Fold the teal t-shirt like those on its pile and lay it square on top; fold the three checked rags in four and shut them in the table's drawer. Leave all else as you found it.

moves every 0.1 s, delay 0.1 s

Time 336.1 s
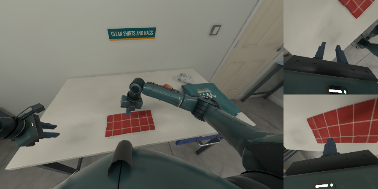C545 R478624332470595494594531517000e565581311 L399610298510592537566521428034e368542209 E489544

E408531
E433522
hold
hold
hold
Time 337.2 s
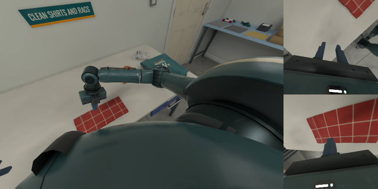C553 R439621315476595483577530556003e526578332 L380607250494592538590521462034e389539157 E464553

R540505516509492497500
R547506517511491496505e538492511
R550507518511491496510e541490510
R551507518511490496500
R551507517511490495505
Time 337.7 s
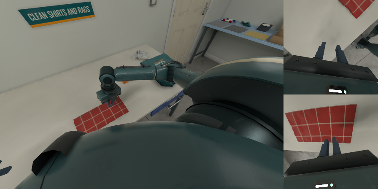C553 R460624323483598496570515570016e543575337 L380607250494592538590521462034e389539157 E464553

R550507515512490495500
R549507514512490495504
R549507514511491495500
R548507514511491496504
R547507512511490496500
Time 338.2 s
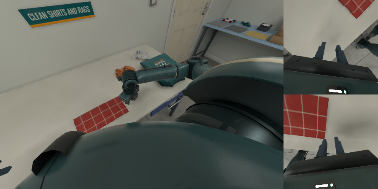C553 R487627331490598515556493583025e566570336 L380607250494592538590521462034e389539157 E464553

R546506511512490495500
R548506509512490495500
R549506507512490496505
R551505505513489496500
R551505503513489495500
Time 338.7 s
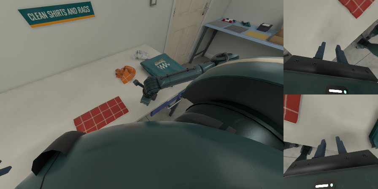C553 R513630336493594534538471588034e588561329 L380607250494592538590521462034e389539157 E464553

R550505501512490495500
R550506500512490495504
R549506500513490495500
R547506500513490496503
R544507500513490496500
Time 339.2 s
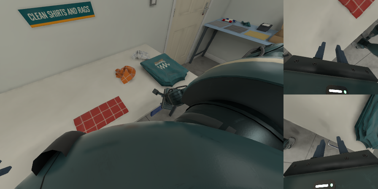C553 R539633337493584554517448584038e606546317 L380607250494592538590521462034e389539157 E464553

R541508500513489495500
R537509501512489495500
R533510502512489495504
R529513503513490496500
R524518503513490496500
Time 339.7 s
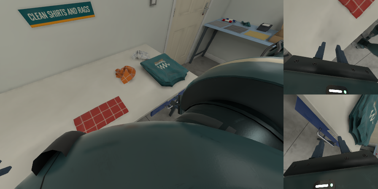C553 R561637337487571569496430571045e610538311 L380607250494592538590521462034e389539157 E464553

R521526504513489495500
R519534504512489495504
R516538503511490496500e486543508
R512537503511491496500
R507531503509493497500
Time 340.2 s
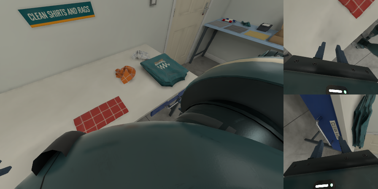C553 R572653338477555580478417551049e606553314 L380607250494592538590521462034e389539157 E464553

R506524501506496497500
R504513500503498498500
R501504500
hold
hold
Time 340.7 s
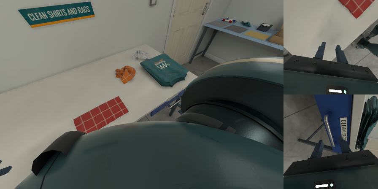C553 R574663339472548583471413540049e601566315 L380607250494592538590521462034e389539157 E464553

R500502504
R500505508500500500494
R500507512
R499509514500500500493
R497510516
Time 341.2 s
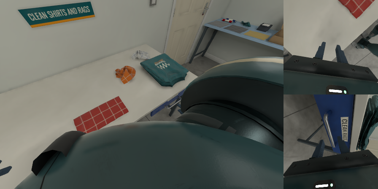C553 R575665342473548583471413541043e601567315 L380607250494592538590521462034e389539157 E464553

R497511517500500500496
R497511518
R495511518
R495509517
R495508515500500500496
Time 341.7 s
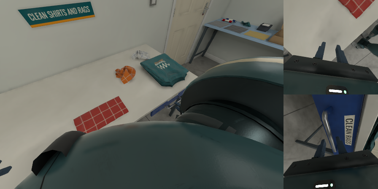C553 R573670351472548583471413540034e598571316 L380607250494592538590521462034e389539157 E464553

R496507511
R496505509
hold
hold
hold
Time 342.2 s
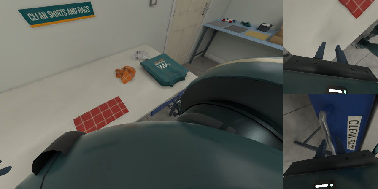C553 R571673356472548583471413540030e595573317 L380607250494592538590521462034e389539157 E464553

R501500500500500500470
hold
hold
hold
hold
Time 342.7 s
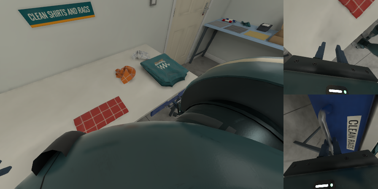C553 R571673357472548583471413540014e596573317 L380607250494592538590521462034e389539157 E464553

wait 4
R501501498
R503501495
R505501492
R507501489
R509501487
R511501484
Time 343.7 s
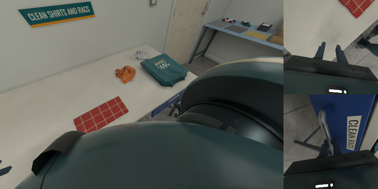C553 R573673354472548583471413540014e596573316 L380607250494592538590521462034e389539157 E464553

R513501482499501500500
R514502480
R516502478
R517502476
R518502475
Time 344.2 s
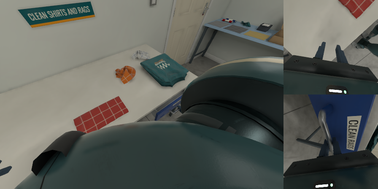C553 R579673345472547584471413540014e598574314 L380607250494592538590521462034e389539157 E464553

R518502474
R519502474
R519502474
R520502473
R520502473
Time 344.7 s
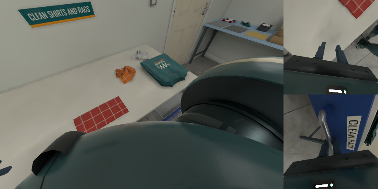C553 R588673332472547584471413539014e600576310 L380607250494592538590521462034e389539157 E464553

R519502474
R518502476
R518502476
R517502477
R516502479
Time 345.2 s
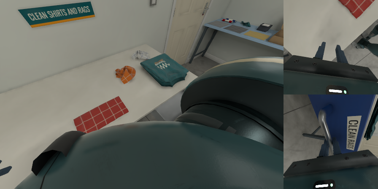C553 R597673320472547584471413539014e602579304 L380607250494592538590521462034e389539157 E464553

R514502482
R512502484
R511502486
R509502488
R507502491
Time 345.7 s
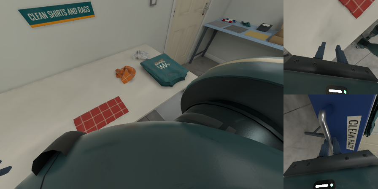C553 R603673312472547584471413539014e602582300 L380607250494592538590521462034e389539157 E464553

R505502494
hold
R502502498
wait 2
R503502497
R504502496
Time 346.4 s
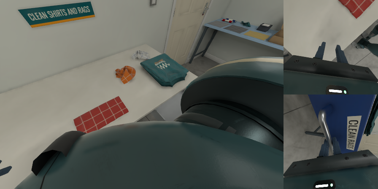C553 R604673310472547584471413539014e603582298 L380607250494592538590521462034e389539157 E464553

R505502494
R505502494
R505502494
R505502494
R505502494
